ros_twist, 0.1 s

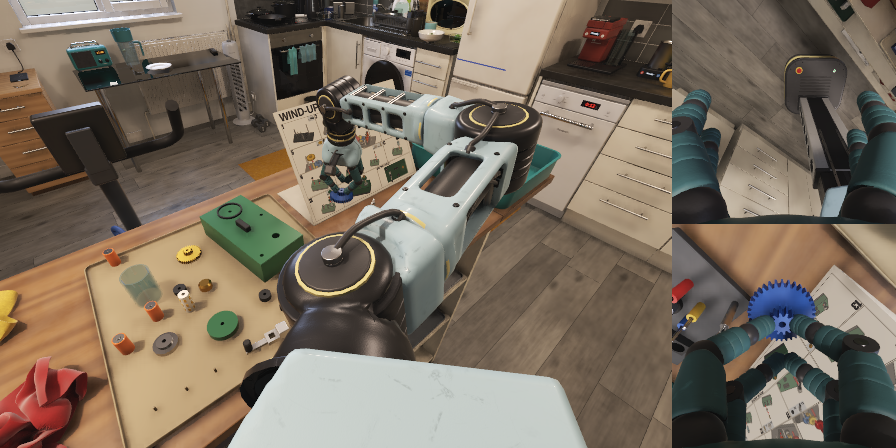R 121 -720 137, -2 -20 -98, 98 -18 1, 10, tips 18 -14 130, 19 12 131, -19 6 130, -19 -5 130. L 328 226 282, 0 0 -100, 0 -100 0, 112, tips 19 66 131, 19 -66 131, -19 -66 131, -19 66 131. Base. Head -83 41. Camera 61 -85 565, 9 -75 -66, -99 -12 0

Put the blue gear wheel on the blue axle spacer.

right_twist: {linear: {x: -0.268, y: -0.059, z: -0.025}, angular: {x: 0.00, y: 0.01, z: -0.88}}
right_gripper: {position: 0.000}
right_thumb: {thumb_x: 0.000, thumb_y: 0.010, thumb_z: -0.010}
right_index: {index_x: 0.000, index_y: -0.020, index_z: -0.010}
right_middle: {middle_x: 0.000, middle_y: -0.020, middle_z: -0.010}
right_ring: {ring_x: 0.000, ring_y: 0.020, ring_z: -0.010}
left_twist: {linear: {x: 0.000, y: 0.000, z: 0.000}, angular: {x: 0.00, y: 0.00, z: 0.00}}
left_gripper: {position: 0.112}
left_thumb: {thumb_x: 0.000, thumb_y: 0.000, thumb_z: 0.000}
left_index: {index_x: 0.000, index_y: 0.000, index_z: 0.000}
left_middle: {middle_x: 0.000, middle_y: 0.000, middle_z: 0.000}
left_ring: {ring_x: 0.000, ring_y: 0.000, ring_z: 0.000}
cmd_vel: {linear: {x: 0.000, y: 0.000}, angular: {z: 0.00}}
head: {pan: 0.00, tilt: 0.00}
